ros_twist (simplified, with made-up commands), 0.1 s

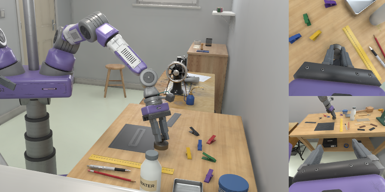R 385 -39 1057, 33 86 -40, 94 -31 10, 94. L 570 526 914, 45 17 -88, 36 -93 0, 23. Camera 1486 264 1389, -93 19 -32, 19 98 4

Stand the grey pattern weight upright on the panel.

right_twist: {linear: {x: 0.000, y: 0.000, z: 0.000}, angular: {x: 0.00, y: 0.00, z: 0.00}}
right_gripper: {position: 0.094}
left_twist: {linear: {x: -0.176, y: 0.000, z: -0.005}, angular: {x: 0.00, y: 0.00, z: 0.00}}
left_gripper: {position: 0.001}
